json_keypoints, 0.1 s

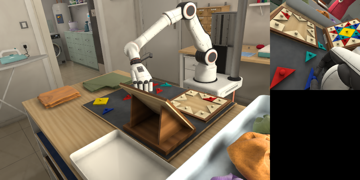R 611 -20 18, 0 -1 -100, 34 94 -1, 1, tips 24 49 154, 26 80 157, 9 62 104, -14 57 93, -30 56 83. Base. Camera 1251 775 510, -53 -75 -40, -79 61 -10
{"arm": {"points": [612.1, -19.6, 138.4, 607.9, -30.3, 18.5, 615.1, -10.6, 18.3], "thumb": [24.1, 48.9, 154.0], "index": [25.8, 80.4, 156.5], "middle": [8.8, 61.9, 103.8], "ring": [-14.2, 57.2, 92.8], "little": [-30.2, 55.8, 83.3]}, "base": [0.0, 0.0, 0.000]}

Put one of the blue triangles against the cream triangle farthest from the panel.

{"arm": {"points": [612.1, -19.8, 139.4, 608.1, -30.0, 19.5, 615.0, -11.2, 19.4], "thumb": [24.6, 51.1, 153.1], "index": [26.8, 77.6, 155.8], "middle": [8.8, 61.7, 98.7], "ring": [-14.2, 57.2, 88.7], "little": [-29.1, 56.1, 79.2]}, "base": [0.0, -0.1, 0.000]}
